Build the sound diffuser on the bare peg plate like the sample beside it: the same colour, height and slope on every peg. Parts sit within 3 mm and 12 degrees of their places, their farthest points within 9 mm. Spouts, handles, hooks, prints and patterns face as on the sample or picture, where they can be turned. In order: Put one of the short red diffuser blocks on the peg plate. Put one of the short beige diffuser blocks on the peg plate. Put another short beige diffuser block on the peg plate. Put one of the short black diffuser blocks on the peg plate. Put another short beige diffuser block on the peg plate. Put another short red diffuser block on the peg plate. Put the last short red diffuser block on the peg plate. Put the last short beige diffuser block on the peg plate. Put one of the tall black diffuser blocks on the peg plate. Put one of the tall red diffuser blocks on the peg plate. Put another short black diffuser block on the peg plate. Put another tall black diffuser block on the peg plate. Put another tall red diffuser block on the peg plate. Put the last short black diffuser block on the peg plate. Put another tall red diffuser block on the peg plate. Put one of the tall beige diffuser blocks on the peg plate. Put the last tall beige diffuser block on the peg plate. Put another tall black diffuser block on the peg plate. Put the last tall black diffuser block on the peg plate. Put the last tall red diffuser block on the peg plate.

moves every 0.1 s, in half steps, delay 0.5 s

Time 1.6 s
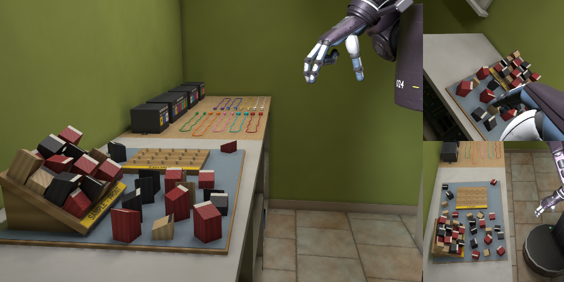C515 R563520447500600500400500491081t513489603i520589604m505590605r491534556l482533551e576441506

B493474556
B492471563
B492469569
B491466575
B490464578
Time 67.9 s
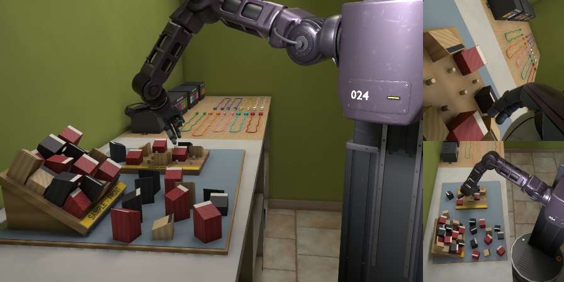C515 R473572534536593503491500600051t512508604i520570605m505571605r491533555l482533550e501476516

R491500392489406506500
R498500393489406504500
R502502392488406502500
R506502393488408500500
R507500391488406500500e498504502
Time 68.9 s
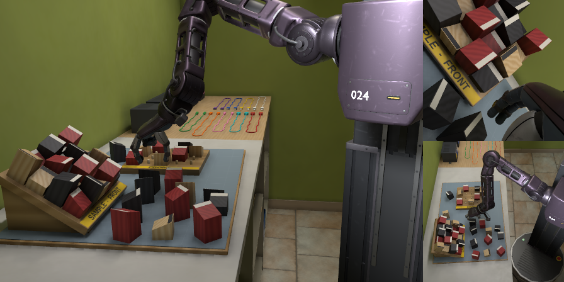C515 R466572480497598517401500483051t512508604i520570605m505571605r492534556l482533550e501474515

R529502388494408489500
R532506392494412491500
R532512400496418491500
R526522424497438493500
R518528448497460494500
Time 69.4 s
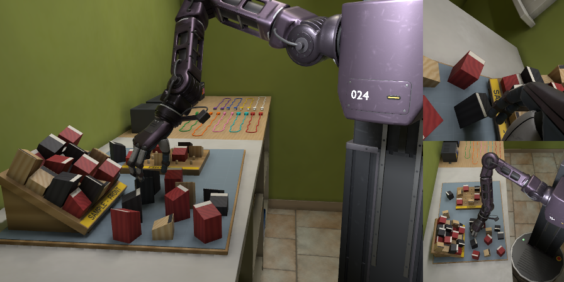C515 R470572455494600506436501423051t512508604i520570605m505571605r492534556l482533550e497476510

R508522476497480496500
hold
hold
hold
hold
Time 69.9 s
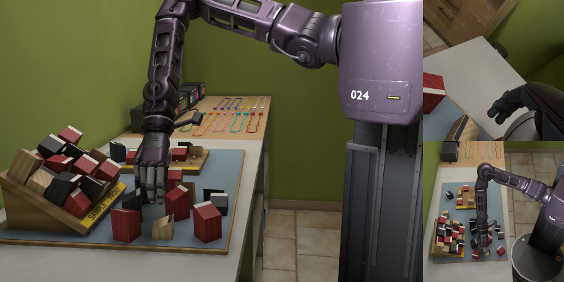C515 R477575432499600501496501400051t512508604i520570605m505571605r492534556l482533550e488479492

hold
hold
R500498500
hold
hold
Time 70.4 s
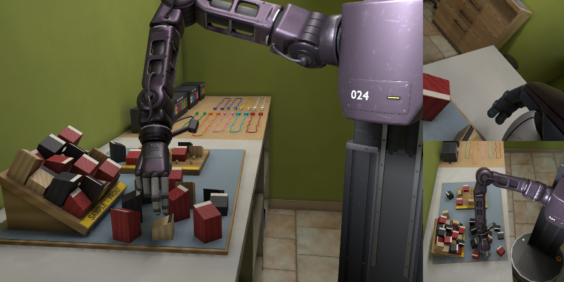C515 R478577430501600500502500400051t512508604i520570605m505571605r492534556l482533550e487480491

R502500500
hold
R502502500
R500514502500502502500
R500528502
R500544502
R500552500t500506500i500495500m500495500
R500546500
R502530500i500495500m500495500
R502514500t500504500i500495500m500495500
R504506499t500504500i500495500m500495500
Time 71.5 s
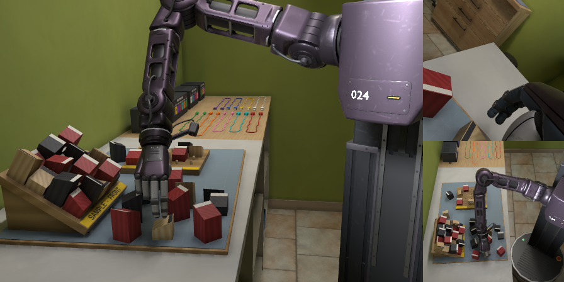C515 R477581431500600500501500400051t512508604i520570605m505571605r492534556l482533550e486485492

Rt500499500i500495500m500496500
R502500500t501506500i500498500m500498500
R502486500t502519496i499493498m500494498r500500498l500501498
R500468502500502500500t503531491i499488497m499489496l501500498
R500440510500510500500t503531490i499485496m499487495r500500497l501500498
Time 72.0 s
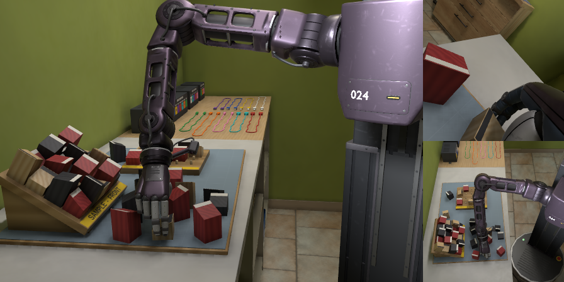C515 R477589431500600500501500400038t513513604i520564605m505564605r492534556l482533550e485492492

R497420525500522502500t502531490i499483496m499484495l501500498
R492416554500546502500r500500498
R487428582500568500500i498483496r500500498l500500498
R483456603500584500500m500485495r500500498l500500498e561464594
R482480609500590500500e558486589
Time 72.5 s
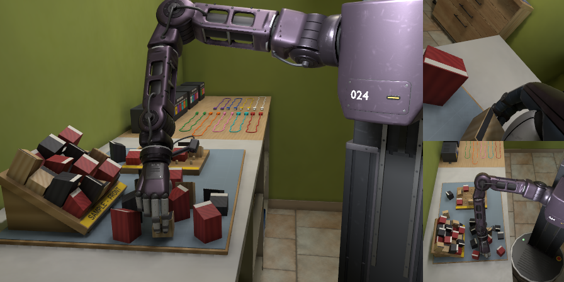C515 R477585431500600500500500400035t513516604i520563605m505563605r492534554l482533548e486487493

R481496612500594500500r500500498l500501498
R481500614502596500500
R480500616502596500500
R480500616502596500500r500501499l500501499e532486526
R479500614502596500500
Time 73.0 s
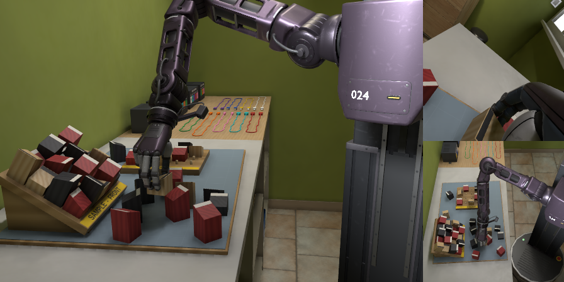C515 R474570448499600500453499412034t512516604i520562605m505562605r492533551l482533545e499475512

R479500614502596500500
R478498616502598502500
R478498616502598502500r500501499
R479498614502596500500
R477498614502596500500e497494493
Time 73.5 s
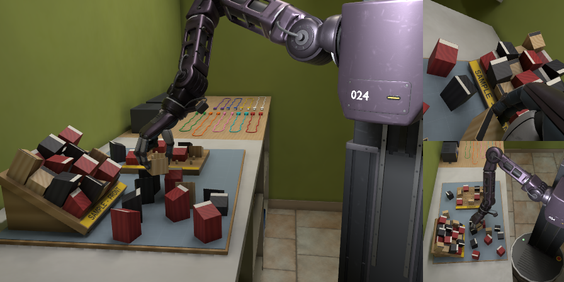C515 R469569476500600499404500471034t512516604i520562605m505562605r492534549l482535543e508473523

R479498614502594500500
R479498614502596502500
R479498614502596502500
R477498614502596500500t504531490r499501499
R478502608500590500500
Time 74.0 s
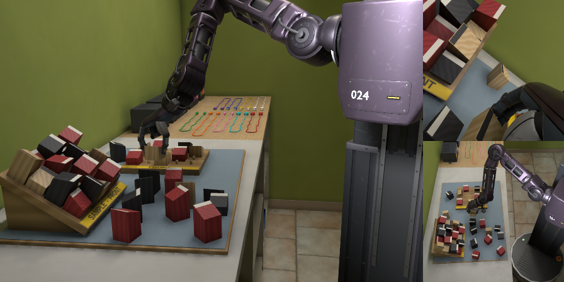C515 R464569504500600499413500549034t512516604i520562605m505562605r492535548l482535543e511471524

R480508599500582500500
R488518576502564500500
R493522548502542500500
R498516521502520502500
R499506506
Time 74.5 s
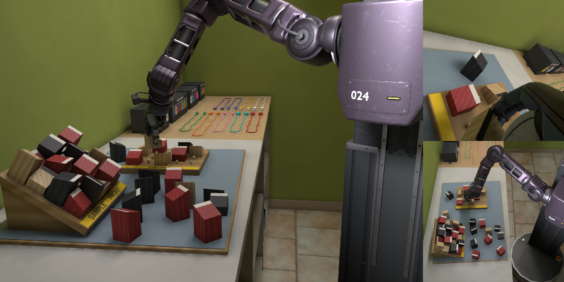C515 R459569532500600500474500597034t513516604i520562605m505562605r491536547l482535543e508476524

hold
hold
hold
hold
hold
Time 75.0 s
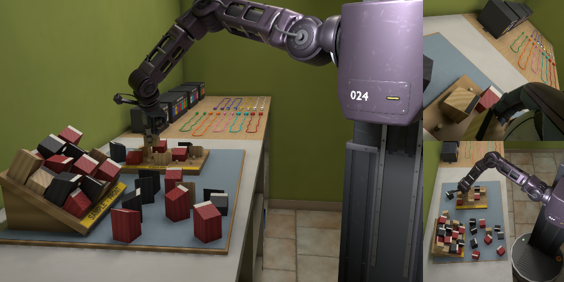C515 R457573546499600500514500599034t513515604i520562605m505562605r491536547l482535543e505484524

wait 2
R501512496502500498500
R499524496504500497500
R499536496
R500538498
R502532500
R502524500
R502520498
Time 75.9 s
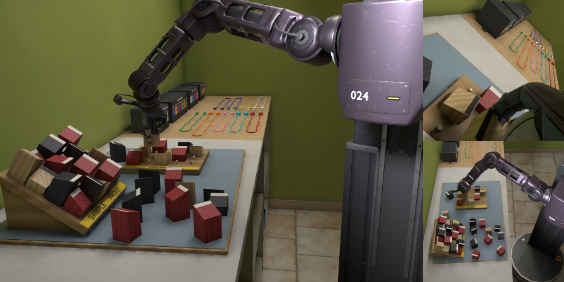C515 R457575545500600501514499599034t513515604i520562605m505562605r491536547l482535543e504486524

R502520498
R502526498
R502528498
R502524498
hold
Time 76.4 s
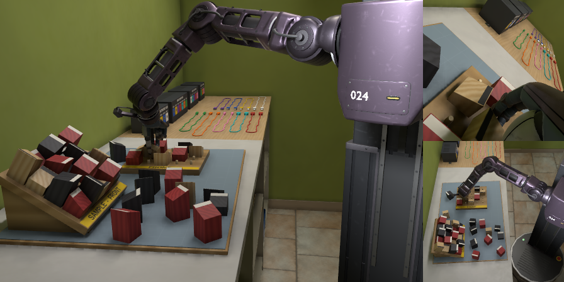C515 R456583546500600502514498599034t513515604i520562605m505562605r491536547l482535543e502492524

hold
R501510496t501517496i499492498m500493498
R502504498t499500500i500499500m500499500
R502502498t500498500i500502500m500502500
R502498498t500496500i500504500m500504500
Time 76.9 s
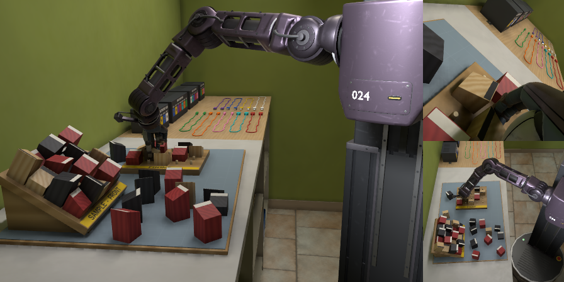C515 R456585546500600502514498599034t513515604i520562605m505562604r491536547l482535543e501494523

R503494495t500492500i500509500m500509500r500500501l500500501
R504490497r501497503l500499503
R502482498498500500500t500497500i500504500m500504500r500498505l500499502
R500472498496498501500r500499503l501499504
R496452499r500500502l500500503
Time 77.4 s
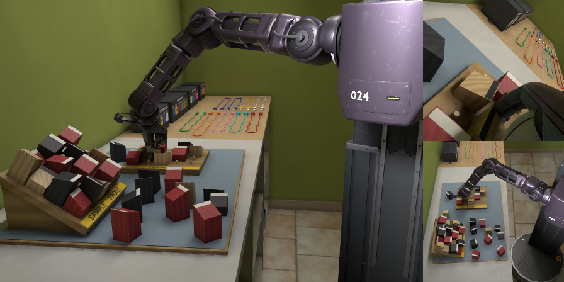C515 R456586546500600502514498599040t513512604i520564605m506564605r491536547l482535543e501494523

R491436504500494500500t500501500m500500501r500500502
R473442509500480498500
R450458518500466500500r500500502l500500501
R422482529500450500500r500500502
R405494537500438500500
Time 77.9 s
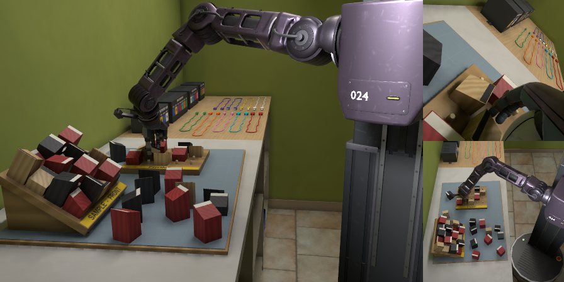C515 R456580546500600500513500599052t513507604i520571605m506571605r491534552l482534547e503489524

R403500537500436500500r500500502l501499501
R410498532500440502500r500500501
R433498523500456502500
R458500514500470502500
R481500506
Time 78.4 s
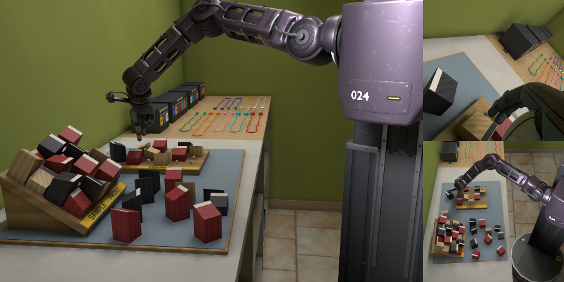C515 R442572551501600500482501598052t513507604i520571605m506571606r491534554l481534549e503489524

hold
hold
hold
hold
hold
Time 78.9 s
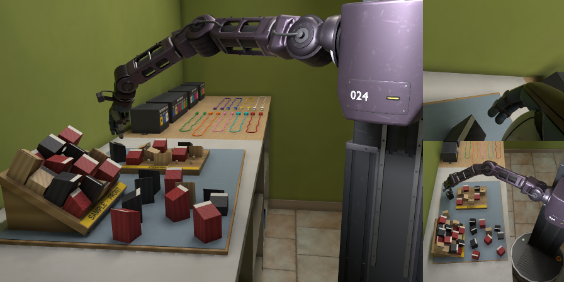C515 R427572557501600499451501587051t513507604i520571605m506571606r492533555l482533550e500500523

R504498497
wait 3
R500510500500498502500
R500524500
R500536500502498502500
R500540498t500505500i500495500m500495500
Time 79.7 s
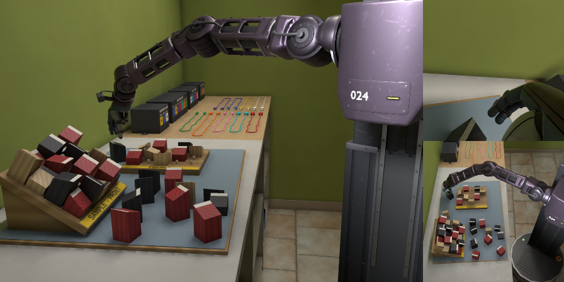C515 R428572557501600500451501587051t513507604i520571605m506571606r492533555l482533550e500500523

R502534498
R502524498t500505500i500495500m500495500
R502510500t500504500i500495500m500494500
R504506497t500504500i500495500m500494500
Rt500504500i500495500m500494500
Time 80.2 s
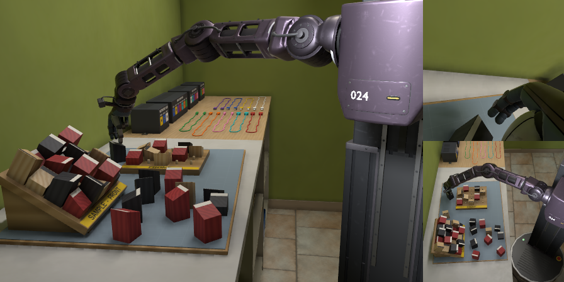C515 R427578558500600500449499586049t513508604i520570605m506570606r492533555l482533550e499504522

R504498497t500501500i500499500m500499499
R503486495500496500500t501513498i500495499m499494498r500500499l500500499
R507468495500492500500t502525494i499490498m499489496r500500497l500500498
R518440488500474500500t503532490i499486497m499485495
R533420481500456500500l501500498
